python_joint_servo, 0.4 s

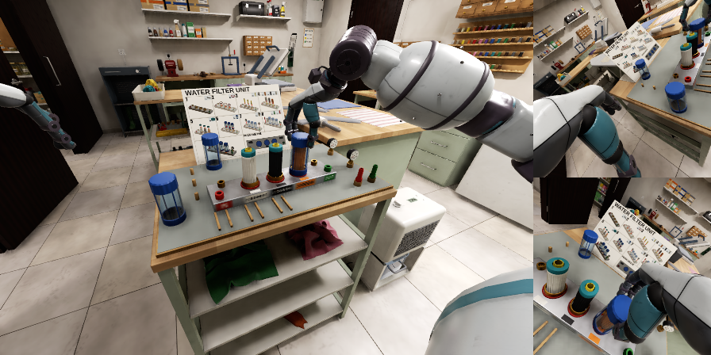R joints 14 88 45 118 76 -82 37, 623 -530 166, 1 0 -100, 98 -20 1, 53, tips 17 20 153, 36 93 154, 9 93 155. L joints 114 28 -43 95 75 -94 7, 797 49 226, 0 -1 -100, -65 76 -1, 119, tips 21 14 152, 30 -130 154, 6 -130 154. Torso joints 278. Camera 246 -59 389, 64 -56 -52, -66 -75 0
right.servo_j([0.243, 1.535, 0.790, 2.056, 1.329, -1.423, 0.647])
right.gripper.move(0.053)
right.move_thumb(0.017, 0.020, 0.153)
right.move_index(0.036, 0.093, 0.154)
right.move_middle(0.009, 0.093, 0.155)
left.servo_j([1.993, 0.497, -0.753, 1.649, 1.309, -1.639, 0.116])
left.gripper.move(0.119)
left.move_thumb(0.021, 0.014, 0.152)
left.move_index(0.030, -0.130, 0.154)
left.move_middle(0.006, -0.130, 0.154)
torso.move(0.278)

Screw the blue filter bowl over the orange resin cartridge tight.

right.servo_j([0.243, 1.536, 0.790, 2.058, 1.325, -1.426, 0.658])
right.gripper.move(0.063)
right.move_thumb(0.019, 0.017, 0.153)
right.move_index(0.035, 0.100, 0.155)
right.move_middle(0.009, 0.099, 0.154)
